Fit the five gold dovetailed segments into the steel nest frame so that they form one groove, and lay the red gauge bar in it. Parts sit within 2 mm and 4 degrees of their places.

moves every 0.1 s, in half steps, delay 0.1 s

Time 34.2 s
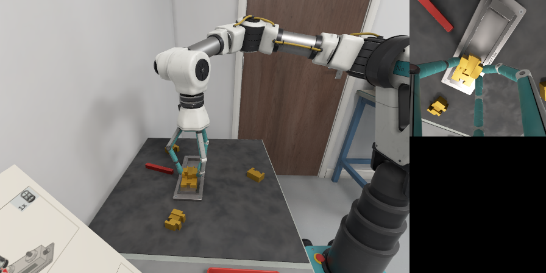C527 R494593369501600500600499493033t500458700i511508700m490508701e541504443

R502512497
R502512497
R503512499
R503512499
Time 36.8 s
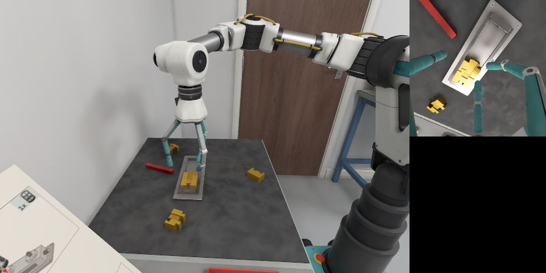C527 R492589374500600500600500502066t500430699i521512700m479513699e542502447

R450496619500442500500
R448500623500440500500
R450502623501440503500e519514548
R450506619501440503500
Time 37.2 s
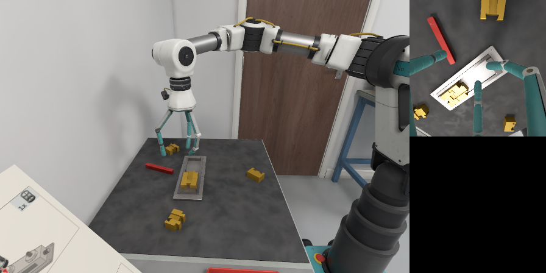C527 R483588394500600499594500533066t500430699i521512700m479513699e546505457

R455512608501446503500
R462518591502454501500
R473522567502466501500
R482518543502476501500
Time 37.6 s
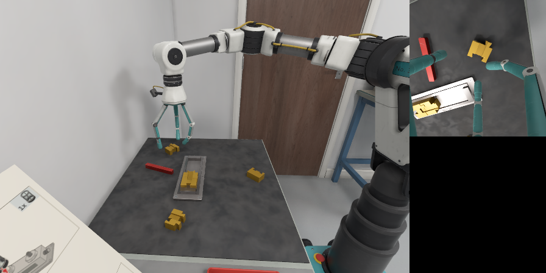C527 R475590413500600499579500561066t500430699i521512700m479513699e549508463

R492512523
hold
R502500501500498500500
hold
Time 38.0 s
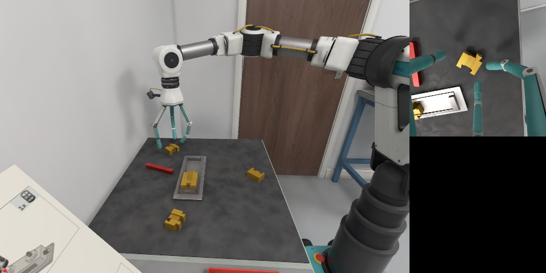C527 R472593419500600500572500569066t500430699i521512700m479513699e549510464

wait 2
R504504498
R505512499502502501500
R505522499
R505528499
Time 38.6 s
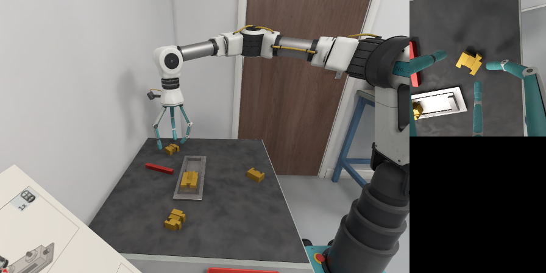C527 R473594419500600500572500569066t500430699i521512700m479513699e549510465

R504524498
R503518499
R501508498
hold
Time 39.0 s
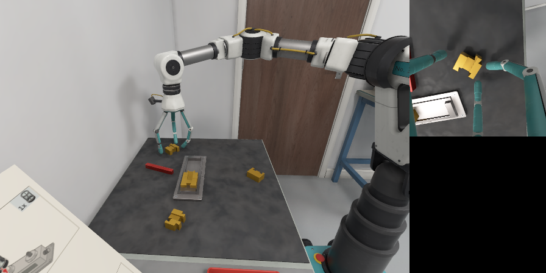C527 R473598419500600500572500569066t500430699i521512700m479513699e549512465

hold
hold
R504498498t500516500i490494500m510494500
Rt500529500
Rt500526500
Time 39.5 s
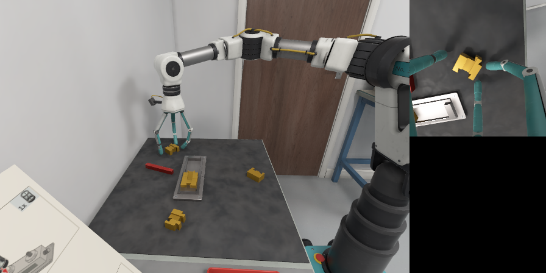C527 R473599419500600500572500569061t500434699i519511700m481512700e549513465

Rt500515500m502498500
Rt500514500m501498500
Rt500520499i498496499m502495499
Rt500522498i498493498m502492498
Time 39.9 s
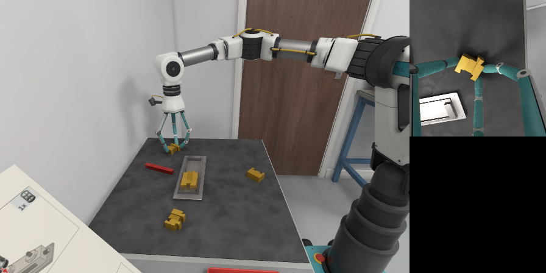C527 R473599419500600500572500569037t500456700i512509700m488509700e549513465

Rt500524496i497488497m503488497
Rt500525495i497483496m503483496
Rt500526494i497479495m504479495
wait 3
R501480498
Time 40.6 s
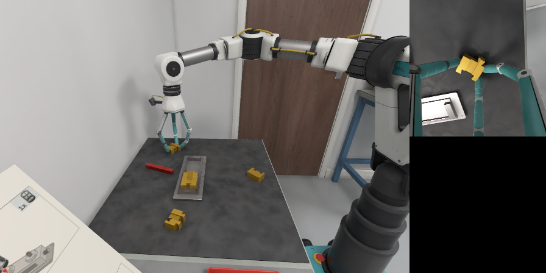C527 R473599419500600500572500569035t500459700i512510700m488510700e549513465

R502464497
R507448488500506500500
R514442476500512500500
R524450454500526500500
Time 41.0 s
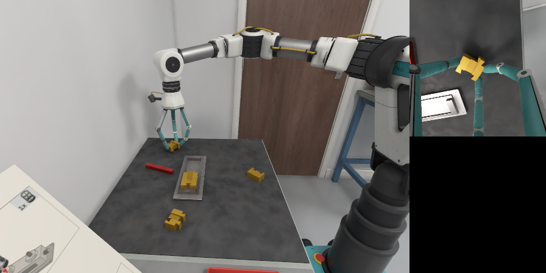C527 R473595418500600500573500568035t500459700i512509700m488509700e549511465

R535460430500538500500
R549476402500554500500e491478476
R559486381500566500500e484476463
R566496369500572500500
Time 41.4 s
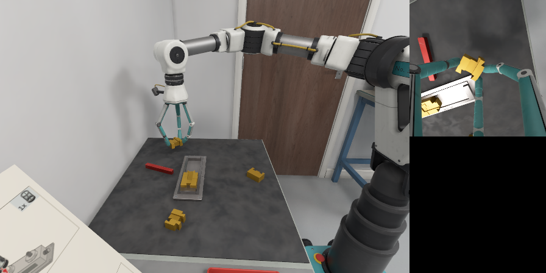C527 R478588408500600500585500552035t500459700i512509700m488509700e549506463

R567502370501574498500
R561508381498568499500
R551510398498558499500
R538512425498544499500
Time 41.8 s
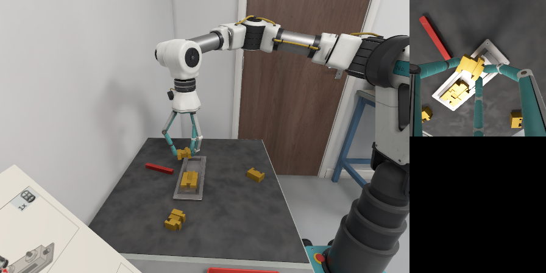C527 R489589387500600500599500514035t500459700i512509700m488509700e545503455

R528510451500530500500
R515508474
hold
R505500496498502499500
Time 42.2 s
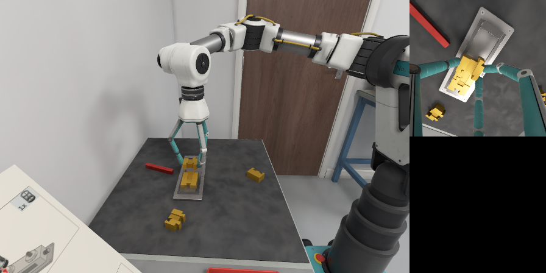C527 R494591377500600500600500493035t500459700i512509700m488509700e543503450

hold
hold
hold
R502498497502500501500
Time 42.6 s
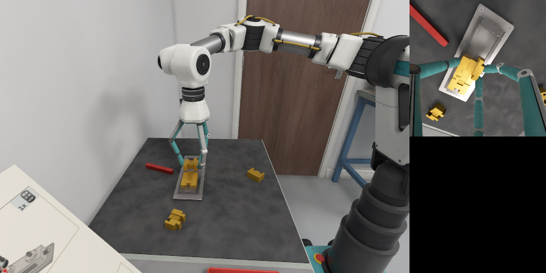C527 R494591377500600499600500492035t500459700i512509700m488509700e543503450

R504500498
R504502498
R503504499
R503506499
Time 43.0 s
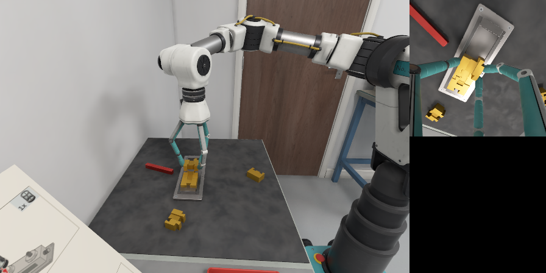C527 R494592377500600500600500492035t500459700i512509700m488509700e543503449

R501504498
R499502497
R499500497
R501502498
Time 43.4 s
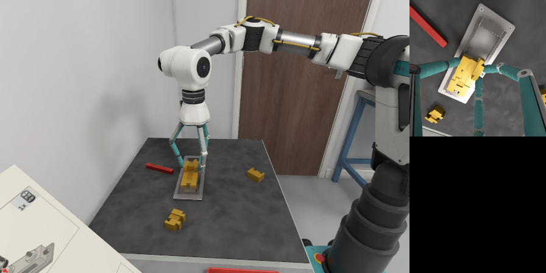C527 R494593377500600500600500492035t500459700i512509700m488509700e543504449

R504504498
R504506498
R504510498
R502510497
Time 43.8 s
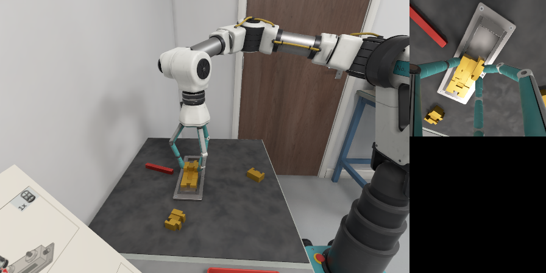C527 R494594377500600500600500492035t500459700i512509700m488509700e543504449

R502512497
R502512497
R502512497
R503508499
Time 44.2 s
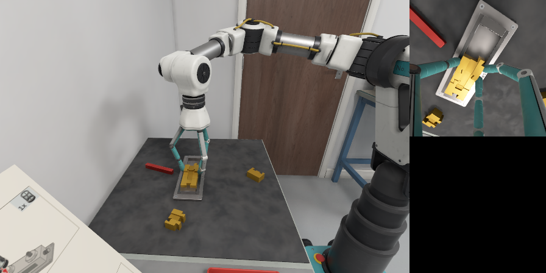C527 R494596376500600500600500492035t500459700i512509700m488509700e543505449

R503504499
hold
hold
hold
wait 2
